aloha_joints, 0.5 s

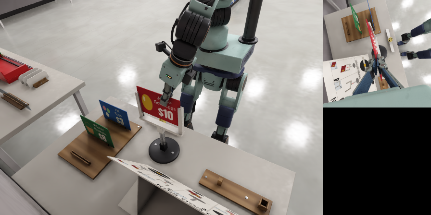R joints -42 28 -34 101 -6 59 104, 496 33 1050, 0 -36 -93, -100 0 0, 1. Torso joints 404. Base. Camera 931 354 1513, -58 -46 -68, -55 83 -8
[-0.735, 0.497, -0.592, 1.770, -0.102, 1.022, 1.814, 0.01, 0.404, 0.000, 0.000, 0.000]

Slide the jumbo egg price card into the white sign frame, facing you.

[-0.722, 0.543, -0.576, 1.800, -0.083, 0.948, 1.820, 0.00, 0.404, 0.000, 0.000, 0.000]
